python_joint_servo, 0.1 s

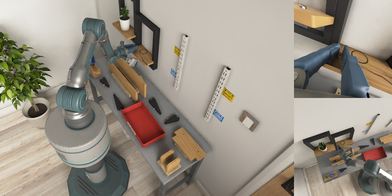R joints -24 58 102 -144 63 -12, 762 189 294, 98 -13 -17, -13 -99 0, 10. Torso joints 266. Base. Camera -306 -725 1373, 51 38 -77, 61 -79 2
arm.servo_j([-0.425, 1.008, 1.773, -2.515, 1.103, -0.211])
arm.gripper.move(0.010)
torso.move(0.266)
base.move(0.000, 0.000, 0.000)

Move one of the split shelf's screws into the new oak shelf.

arm.servo_j([-0.424, 1.003, 1.780, -2.516, 1.103, -0.211])
arm.gripper.move(0.008)
